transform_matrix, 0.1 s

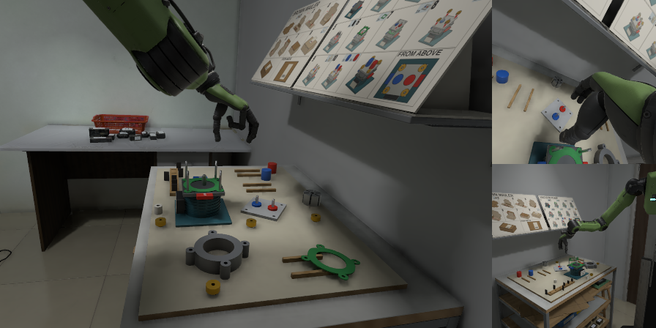R 391 -522 1022, -2 -7 -100, -20 -98 8, 67, tips 15 4 125, 24 86 125, 6 86 125, -10 40 66. Base. Camera -382 -446 1193, 94 -14 -30, -12 -99 7
matrix: 0.979 -0.202 -0.016 0.391 -0.203 -0.977 -0.073 -0.522 -0.001 0.075 -0.997 1.022; gripper: 0.067; thumb: 0.015 0.004 0.125; index: 0.024 0.086 0.125; middle: 0.006 0.086 0.125; ring: -0.010 0.040 0.066
base: 0.000 0.000 0.000

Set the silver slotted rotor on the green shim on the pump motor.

matrix: 0.975 -0.217 -0.044 0.406 -0.220 -0.971 -0.090 -0.560 -0.023 0.097 -0.995 1.042; gripper: 0.066; thumb: 0.015 0.006 0.124; index: 0.024 0.087 0.125; middle: 0.006 0.087 0.125; ring: -0.010 0.040 0.065
